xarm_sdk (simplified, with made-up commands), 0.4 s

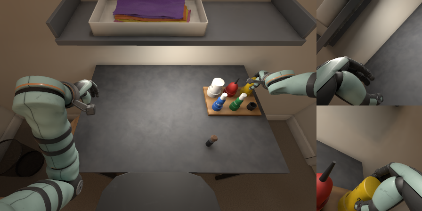R 568 -442 97, 20 2 -98, 86 -47 17, 32, tips 13 16 104, 17 60 105, 3 60 105. L 396 213 220, 7 0 -100, -100 1 -7, 29, tips 13 -19 104, 18 -60 105, 3 -60 105. Base. Head 0 52. Camera 126 -1 624, 52 0 -85, 0 -100 0
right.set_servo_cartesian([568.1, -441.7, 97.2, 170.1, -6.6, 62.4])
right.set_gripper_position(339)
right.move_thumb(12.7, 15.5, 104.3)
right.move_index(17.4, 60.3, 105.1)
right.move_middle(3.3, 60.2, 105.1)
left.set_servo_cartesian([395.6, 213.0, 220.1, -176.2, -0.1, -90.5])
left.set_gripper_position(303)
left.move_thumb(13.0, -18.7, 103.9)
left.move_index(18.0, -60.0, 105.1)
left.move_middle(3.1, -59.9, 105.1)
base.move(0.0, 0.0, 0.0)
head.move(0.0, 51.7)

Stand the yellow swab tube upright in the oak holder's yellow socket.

right.set_servo_cartesian([572.1, -445.4, 95.1, 175.5, -7.6, 61.7])
right.set_gripper_position(185)
right.move_thumb(14.0, 34.2, 99.7)
right.move_index(16.9, 47.7, 102.1)
right.move_middle(3.6, 53.6, 103.1)
left.set_servo_cartesian([395.7, 213.1, 220.0, -176.2, -0.1, -90.5])
left.move_thumb(13.2, -18.6, 103.9)
left.move_index(18.0, -60.1, 105.0)
left.move_middle(3.2, -59.7, 105.2)
base.move(-0.1, 0.0, 0.0)
